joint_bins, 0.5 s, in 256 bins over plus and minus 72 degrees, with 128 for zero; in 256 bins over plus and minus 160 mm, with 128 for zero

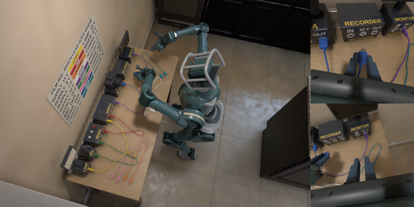R joints 122 82 -101 128 -101 77 48, 442 -331 982, 61 0 -79, -1 -100 0, 12. L joints 110 -5 -117 90 -121 50 91, 523 -145 862, 65 -30 -70, -42 -91 0, 21. Torso joints 268. Base. Camera 138 848 2429, 10 -44 -89, -97 -25 2

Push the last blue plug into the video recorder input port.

128 128 128 128 128 128 128 29 123 115 128 111 135 151 146 0 128 128 128 128
